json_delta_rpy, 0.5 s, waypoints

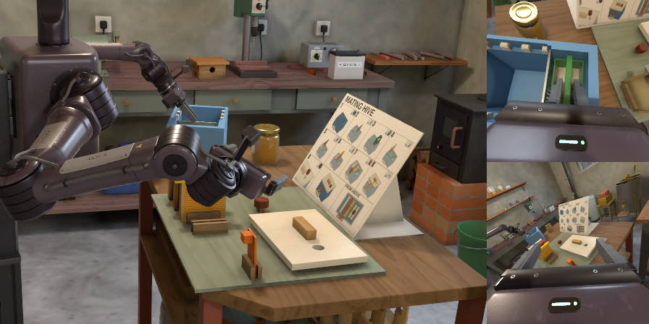R 322 -506 372, 76 63 -15, 56 -76 -34, 110. L 617 468 196, 59 -32 -75, -48 -88 0, 21. Base. Camera -299 -1601 792, 45 84 -31, 89 -46 5

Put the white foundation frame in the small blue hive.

{"right": {"position": {"x": 0.0, "y": -0.7, "z": -0.3}}, "left": {"position": {"x": -27.3, "y": 14.6, "z": 86.7}, "rotation": {"roll": -0.3, "pitch": -0.2, "yaw": -0.2}}, "base": {"forward": -0.1, "left": 0.8, "turn_left": 0.0}}
